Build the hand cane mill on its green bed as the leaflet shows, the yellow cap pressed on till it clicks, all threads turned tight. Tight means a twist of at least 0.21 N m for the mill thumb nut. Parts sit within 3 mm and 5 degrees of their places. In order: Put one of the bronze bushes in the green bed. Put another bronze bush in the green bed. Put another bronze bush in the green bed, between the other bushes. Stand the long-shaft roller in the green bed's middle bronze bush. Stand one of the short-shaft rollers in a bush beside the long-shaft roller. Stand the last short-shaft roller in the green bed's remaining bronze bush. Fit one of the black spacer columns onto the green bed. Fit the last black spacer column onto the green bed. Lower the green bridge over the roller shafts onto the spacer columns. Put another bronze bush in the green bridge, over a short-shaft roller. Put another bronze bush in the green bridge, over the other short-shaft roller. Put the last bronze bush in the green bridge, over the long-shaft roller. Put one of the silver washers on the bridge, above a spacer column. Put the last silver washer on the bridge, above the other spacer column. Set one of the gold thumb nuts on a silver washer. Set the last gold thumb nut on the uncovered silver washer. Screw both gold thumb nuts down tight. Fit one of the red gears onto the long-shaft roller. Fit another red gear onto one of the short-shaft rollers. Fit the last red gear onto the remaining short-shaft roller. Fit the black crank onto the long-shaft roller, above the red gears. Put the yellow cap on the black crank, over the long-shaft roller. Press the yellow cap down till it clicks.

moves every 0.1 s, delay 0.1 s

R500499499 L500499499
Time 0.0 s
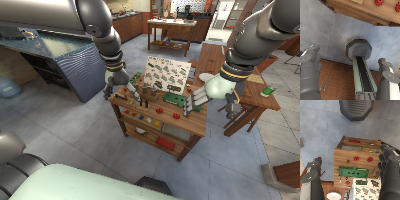C546 R554570304501600500403501522126t500425645i523574647m500574647r477574647e608486252 L469582335500600500598500479126t500576645i523426647m500426647r477426647e406494298

B502502501
B506507503
B513514506
B519521508
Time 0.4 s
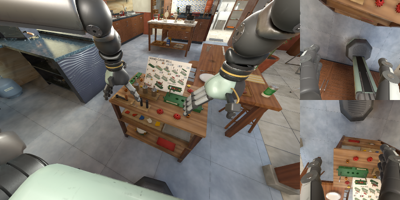C546 R553570304500600500403500522126t500425645i523574647m500574647r477574647e608486252 L469581335499600500598501479126t500576645i523426647m500426647r477426647e405494298

B526528511
B530534514
B535540516
R498499498 B538543517
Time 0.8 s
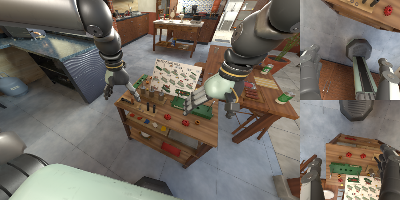C546 R553570304500600499403501522126t500425645i523574647m500574647r477574647e608486252 L469582335499600500598500479126t500576645i523426647m500426647r477426647e405494298

B541546519
B544549520
B544550520
B545551521
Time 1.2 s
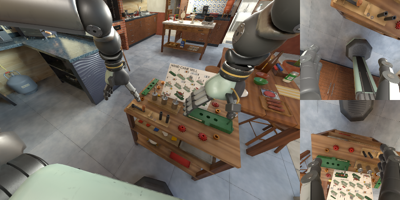C546 R554570304501600499403501522126t500425645i523574647m500574647r477574647e608486251 L469582335500600500598500479126t500576645i523426647m500426647r477426647e406494298

B545551521
B543549520
B541547519
B538543517
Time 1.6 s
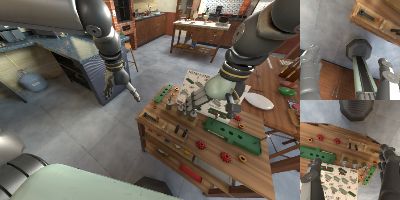C546 R554570303501600499403501522126t500425645i523574647m500574647r477574647e609486251 L469582335500600500598500479126t500576645i523426647m500426647r477426647e406494297

B534538516
B529532514
B525527511
B519521508
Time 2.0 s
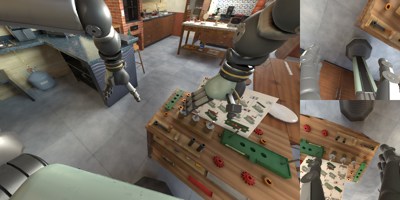C546 R554570303501600499403501522126t500425645i523574647m500574647r477574647e610486248 L470582334500600500598500479126t500576645i523426647m500426647r477426647e408494295

B513514506
B506507503
hold
hold
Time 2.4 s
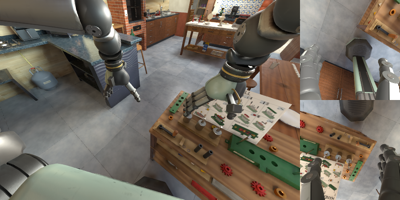C546 R554570303501600499403501522126t500425645i523574647m500574647r477574647e609486250 L470582334500600500598500479126t500576645i523426647m500426647r477426647e406494297

hold
hold
hold
hold
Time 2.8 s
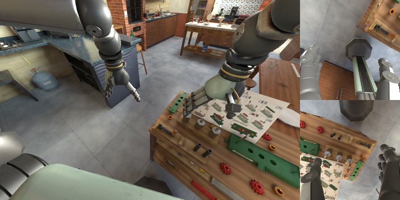C546 R554570304501600499403501522126t500425645i523574647m500574647r477574647e608486252 L469582335500600500598500479126t500576645i523426647m500426647r477426647e406494298

hold
hold
hold
hold
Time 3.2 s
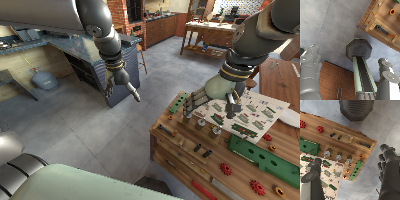C546 R554570303501600499403501522126t500425645i523574647m500574647r477574647e608486252 L469582335500600500598500479126t500576645i523426647m500426647r477426647e406494298

Ri500503499r500503499
Ri500511495r500511495
Ri500517491r500517491
Ri500519489r500519489
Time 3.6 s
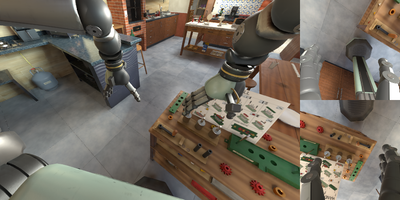C546 R554570304501600499403501522126t500425645i523583643m500574647r477583643e608486251 L469582335500600500598500479126t500576645i523426647m500426647r477426647e406494298

Ri500516489r500516489
Ri500512491r500512491
Ri500508493r500508493
Ri500505496r500505496
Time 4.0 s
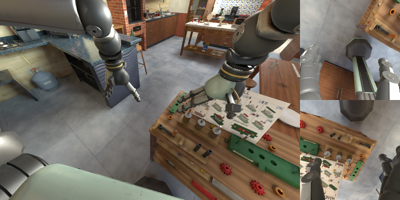C546 R554570304501600499403501522126t500424645i523600631m500574647r477600631e608486252 L469582335500600500598500479126t500576645i523426647m500426647r477426647e406494298

hold
R499501503t500504500m500496500 L496501499500495500500
R497504511t500507500m500493500 L491503499500487500500
R495515520500499500500t500510500m500491500 L483514499500477500500
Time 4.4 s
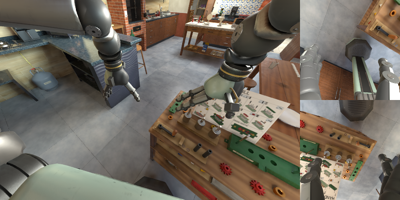C546 R553570305501600500403501522126t500427645i523603629m500571647r477603629e608486252 L468582335500600500599500485126t500576645i523426647m500426647r477426647e405495298

R493528528501499500500t500511500m500490500 L475528499500467500500
R492537533501499501500t500509500m500490500 L470538500500461499500e475526503
R492539534t500508499m500489499 L469540500501460499500
R493538533501499500500t500506499m500489499e483516535 L471539499501460500500
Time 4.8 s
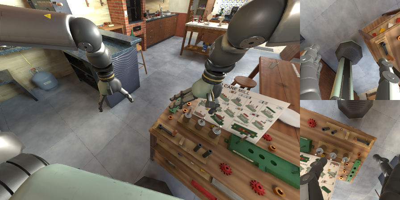C546 R550585320500600499402500521099t500439645i523603629m500557647r477603629e603492268 L456597335501600500591499542126t500576645i523426647m500426647r477426647e393506298

R493538531t500506500m500489500e481517533 L472538498500461500500
R493539532501499500500t500507500m500490500 L475533498500465500500
R493539533501498500500t500508500m500489500 L481526498500473500500
R494539533t500509500m500489500 L489516498500483501500
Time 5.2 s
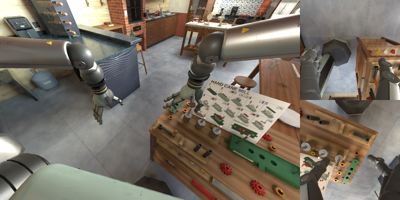C546 R547600333501600499402501519082t500445645i523603629m500545646r477603629e596498279 L446611335501600500562499578126t500576645i523426647m500426647r477426647e386515298

R494539533501499501500t500509500m500488500 L496506499
R495538532501499501500t500509500m500495500e477527527
R494538532501499500500t500509500m500495500e476530526 L501498498500500500500
R493538532501499500500t500508499m500496500e480539526
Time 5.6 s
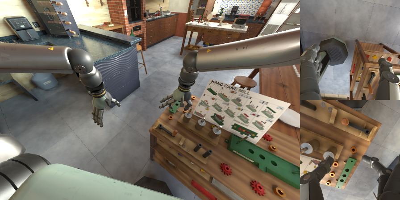C546 R544620349500600499401500517060t500456645i523603629m500534646r477603629e585513295 L444614334500600500554500584126t500576645i523426647m500426647r477426647e384518297

R493540531501499500500t500509499e481543524
R496542525501499500500t500502500m500499500e483544520
R498546517t500512498i500497502m500481495r500497502e485544516
R499543509t500501500i500500501m500499500r500500501e491540511
